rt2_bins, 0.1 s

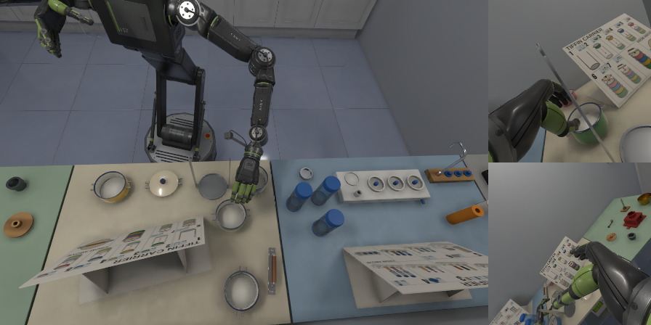R 409 23 1333, 44 87 -23, 85 -49 -18, 96, tips 15 -12 123, 21 106 124, 4 106 125, -13 107 122, -28 104 102. L 605 529 965, 58 -13 -81, -82 -5 -57, 39, tips 15 -20 124, 21 -74 125, 4 -74 125, -12 -75 122, -28 -77 109. Base. Camera 915 571 1764, -48 -4 -87, -21 98 7

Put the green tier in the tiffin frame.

0 128 128 128 128 128 128 0 128 128 128 128 128 128 128 128 128 128 128 128 128 128 128 127 125 124 128 127 120 150 128 128 128 128 128 128 128 128 128 128 128 128 128 128 128 128 128 128
